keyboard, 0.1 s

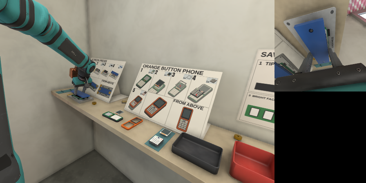R -385 273 838, -39 87 32, -64 0 -77, 48. Camera 319, 2 28 96, 100 -5 0

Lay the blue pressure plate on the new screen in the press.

> f2 x10
